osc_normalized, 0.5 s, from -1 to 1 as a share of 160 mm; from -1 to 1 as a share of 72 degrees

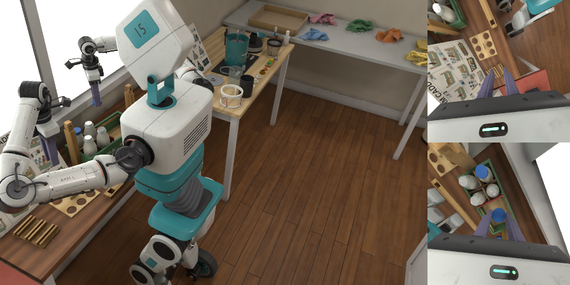R 502 -137 243, 0 -1 -100, 78 -63 0, 38. L 310 290 323, 0 0 -100, -96 28 0, 26. Base. Camera -527 883 1184, 31 -70 -64, -89 -45 6

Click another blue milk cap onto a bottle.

[0.041, 0.349, -0.199, 0.004, 0.005, 0.048, 0.56, 0.000, 0.000, 0.000, 0.000, 0.000, 0.000, 0.60, 0.000, 0.000, 0.000]
